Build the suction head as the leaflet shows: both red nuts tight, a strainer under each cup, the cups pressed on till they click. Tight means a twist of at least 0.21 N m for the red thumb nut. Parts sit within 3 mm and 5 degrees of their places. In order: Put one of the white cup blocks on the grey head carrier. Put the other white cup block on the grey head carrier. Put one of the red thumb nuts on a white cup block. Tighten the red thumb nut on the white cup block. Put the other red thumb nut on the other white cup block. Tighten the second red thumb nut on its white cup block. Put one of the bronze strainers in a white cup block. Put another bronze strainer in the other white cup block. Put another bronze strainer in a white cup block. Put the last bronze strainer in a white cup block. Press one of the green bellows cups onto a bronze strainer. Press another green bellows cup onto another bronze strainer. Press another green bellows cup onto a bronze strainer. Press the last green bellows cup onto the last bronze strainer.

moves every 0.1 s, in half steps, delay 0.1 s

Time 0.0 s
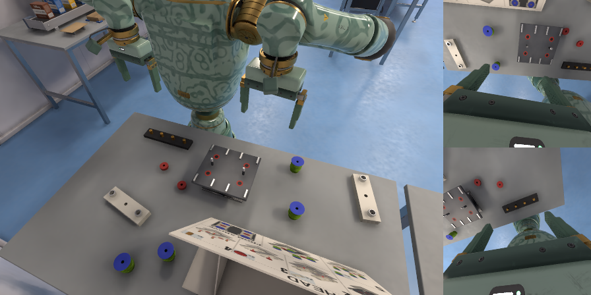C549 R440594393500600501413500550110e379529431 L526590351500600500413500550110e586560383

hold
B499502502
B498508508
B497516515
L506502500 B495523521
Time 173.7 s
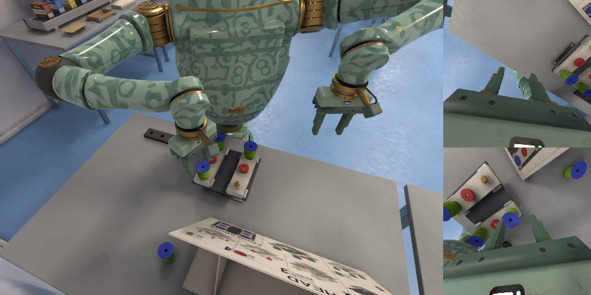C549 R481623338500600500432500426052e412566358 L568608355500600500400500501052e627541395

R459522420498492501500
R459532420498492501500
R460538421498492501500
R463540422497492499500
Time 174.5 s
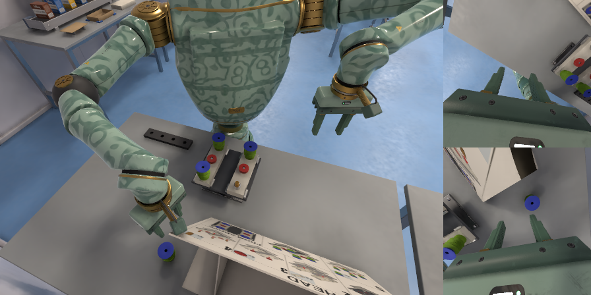C549 R464637303500600501441501419052e416577356 L568608355500600500400500501052e627541395

R484534468496498502500
R493524483
R499516492
R503510497
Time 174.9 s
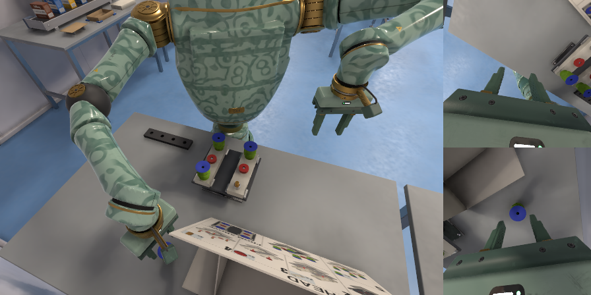C549 R460644295500600500442500418052e421581355 L568608355500600500400500501052e627541395

R504506498
hold
hold
hold
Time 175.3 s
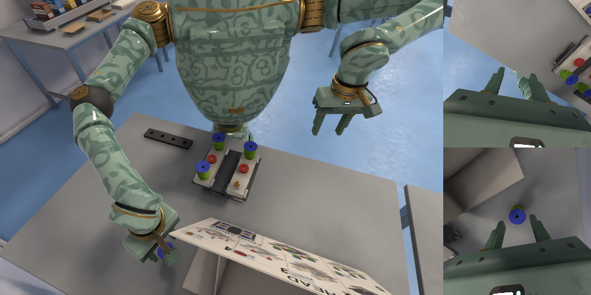C549 R461646294500600500442499418052e423582355 L568608355500600500400500501052e627541395

hold
R499514503
R497528503502500499500
R497538503
R498540501
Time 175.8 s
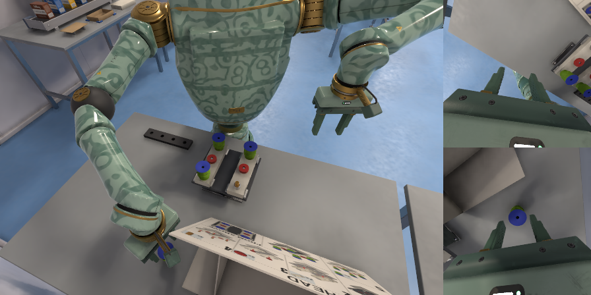C549 R461649295500600500442500418052e423584355 L568608355500600500400500501052e627541395

R500532500
R500520500
hold
hold
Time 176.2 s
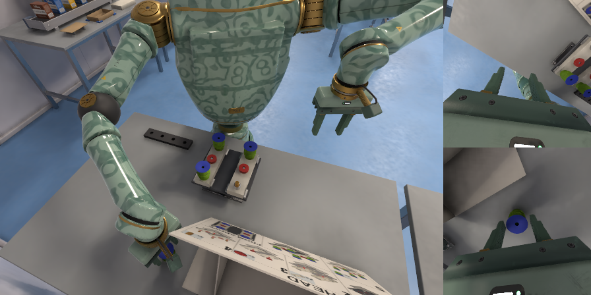C549 R460656295500600501442500418052e425587356 L568608355500600500400500501052e627541395

hold
R500500500500500500477
hold
hold
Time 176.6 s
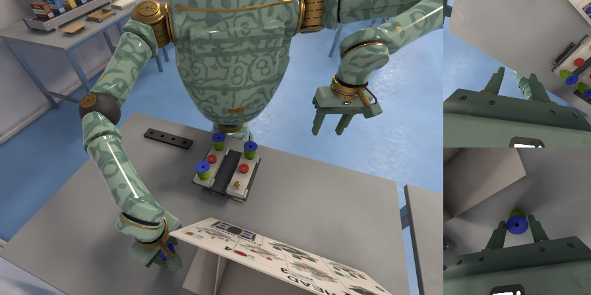C549 R460657295500600500442500418046e425587356 L568608355500600500400500501052e627541395

hold
hold
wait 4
R499500503
hold
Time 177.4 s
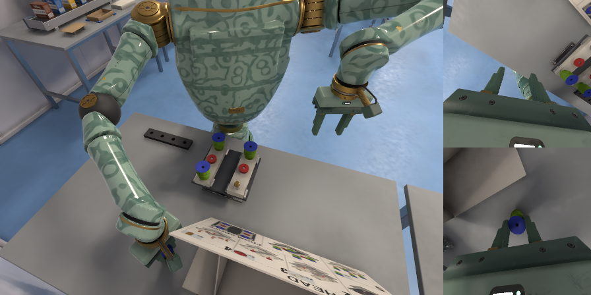C549 R460657294500600500442500418031e425587356 L568608355500600500400500501052e627541395

hold
R499484503
R500468504
R507458512
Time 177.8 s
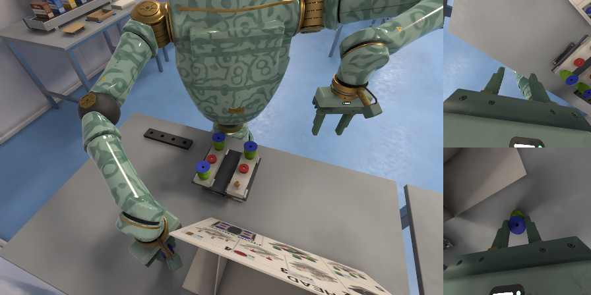C549 R460655295500600500442500418031e424587356 L568608355500600500400500501052e627541395

R517456525
R532450545
R546444561500500500500
R550442570
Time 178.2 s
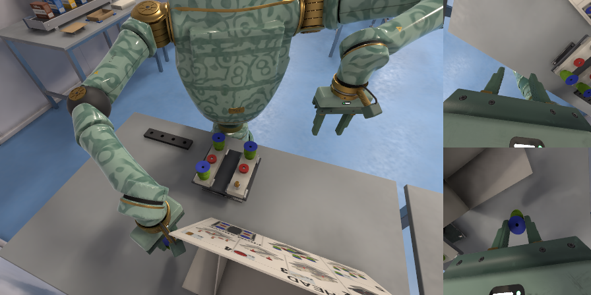C549 R464646300500600500442500418031e419582356 L568608355500600500400500501052e627541395

R551444574
R554444575
R556444574
R559446571
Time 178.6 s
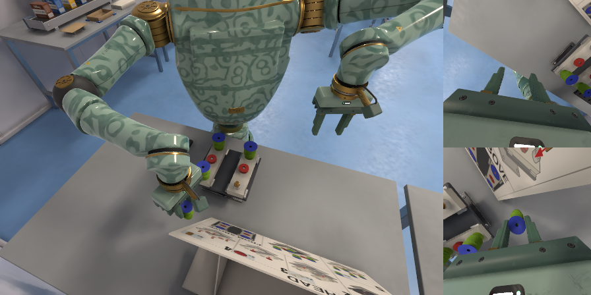C549 R476633316500600499442499418031e416576357 L568608355500600500400500501052e627541395

R567448565
R578458551
R590470538
R595484518
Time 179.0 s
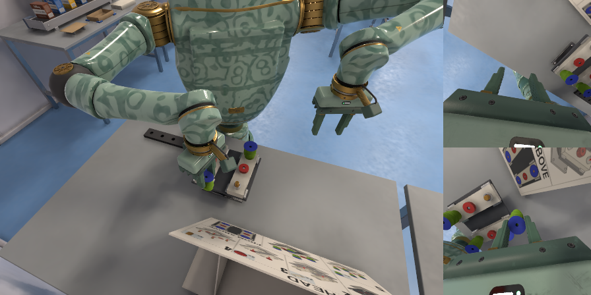C549 R488623328500600499442499418031e422567353 L568608355500600500400500501052e627541395

R590496503
R569506499
R546512500
R522514499
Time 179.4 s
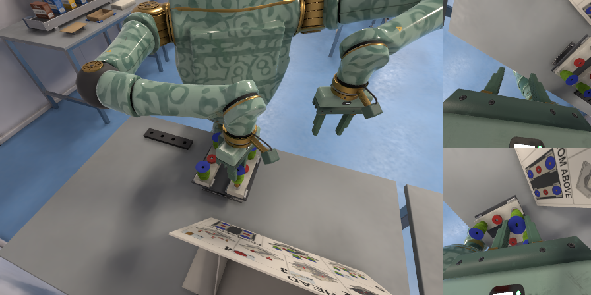C549 R507621331499600500442500418031e439565349 L568608355500600500400500501052e627541395

R506514499
R500510500
R498506501
R498504501
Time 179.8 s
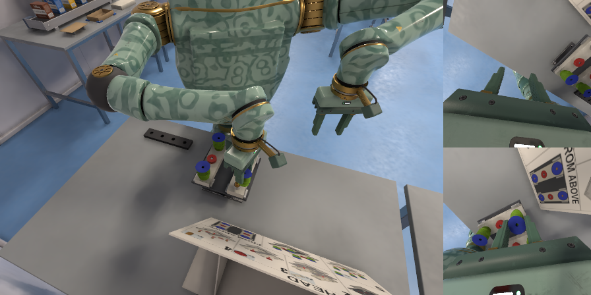C549 R512624331500600500442500418031e442567349 L568608355500600500400500501052e627541395

hold
hold
R501500502
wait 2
R485502511
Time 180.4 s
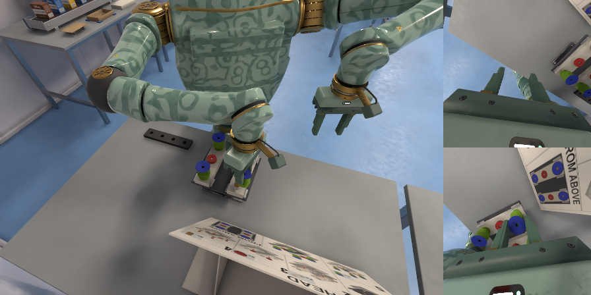C549 R512625331500600500442500418031e442568349 L568608355500600500400500501052e627541395

R473506518
R480514513
R493522505
R500528500
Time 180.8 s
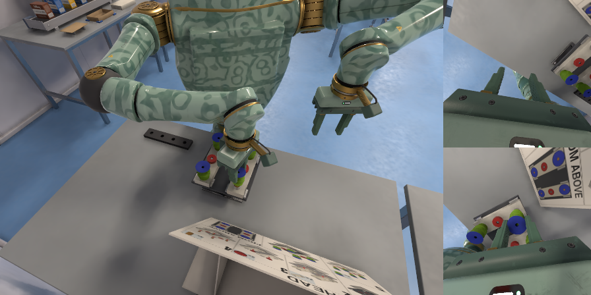C549 R508627334500600500442500418033e437569349 L568608355500600500400500501052e627541395

R502526499
R500516500
hold
hold
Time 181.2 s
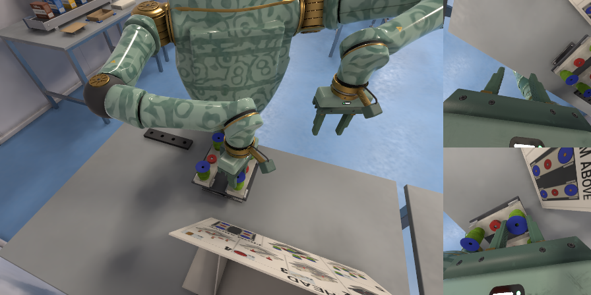C549 R508632334500600500442500418037e438572350 L568608355500600500400500501052e627541395

R501498502
R501500502
R500506500
R500514500
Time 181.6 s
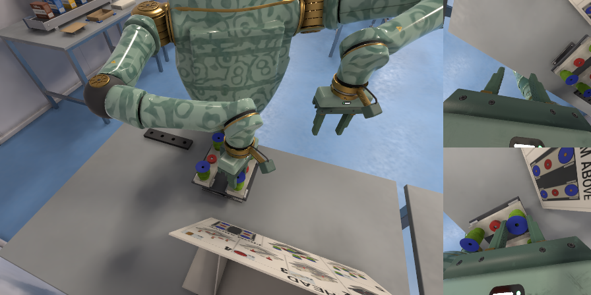C549 R508633334500600500442500418039e438572350 L568608355500600500400500501052e627541395

R501516502
R501524502
R498524501
R500524500500500500500
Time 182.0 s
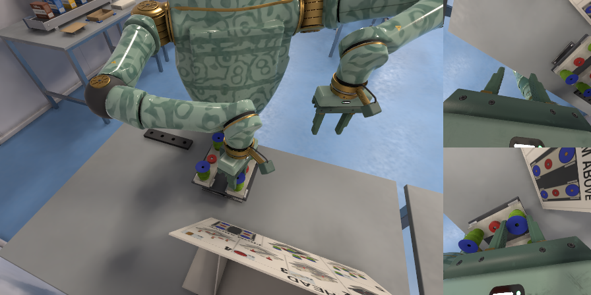C549 R508633334500600500442500418039e438573350 L568608356500600500400500501052e627541395

hold
hold
R500508500
R500496500
R501494502
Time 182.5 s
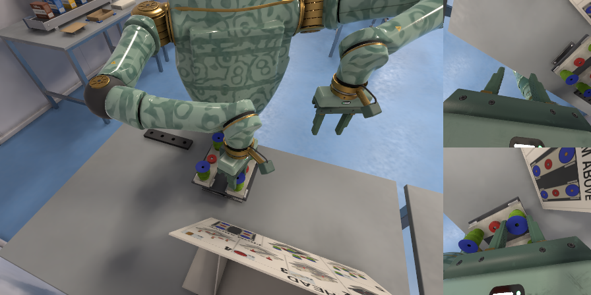C549 R508633334500600500442500418039e437573350 L568609355500600500400500501052e627541395

hold
hold
hold
R501498502
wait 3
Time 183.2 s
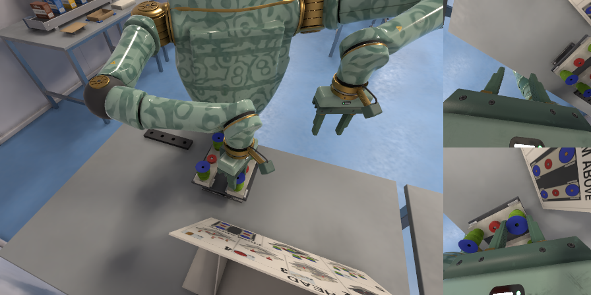C549 R508633334500600500442500418039e437573350 L568608355500600500400500501052e627541395

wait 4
R501498502500500500513
hold
hold
R498500501
hold
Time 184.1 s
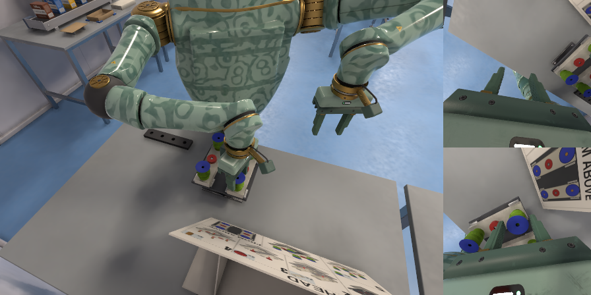C549 R508633334500600500442500418052e438573350 L568608355500600500400500501052e627541395

R498484501
R500458500
R488450492
R467462484
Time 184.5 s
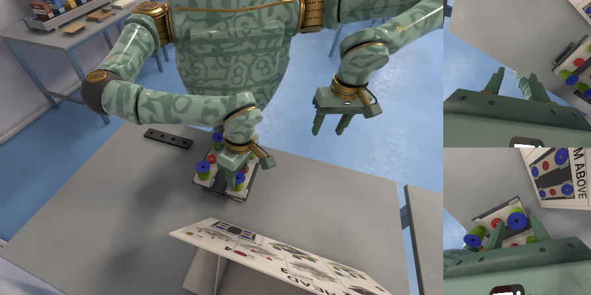C549 R508627333500600500442500418052e437570350 L568608355500600500400500501052e627541395

R442478471
R423488457
R411496449
R408500448
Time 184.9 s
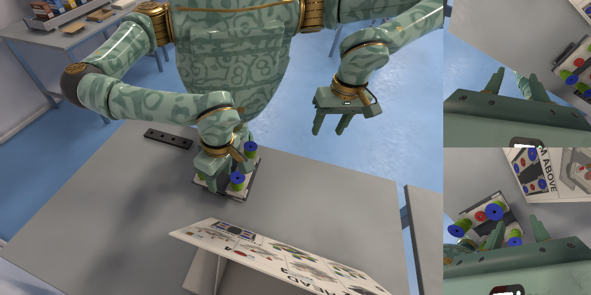C549 R496623327500600500442500418052e428567351 L568608355500600500400500501052e627541395

R414500452
R426500460
R444500470
R464500481
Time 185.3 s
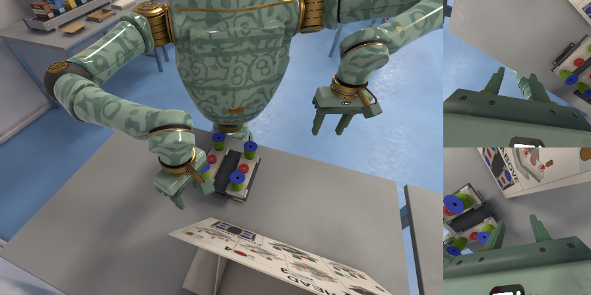C549 R476623315501600500442501418052e417568355 L568608355500600500400500501052e627541395

R481498491
hold
hold
R500500500
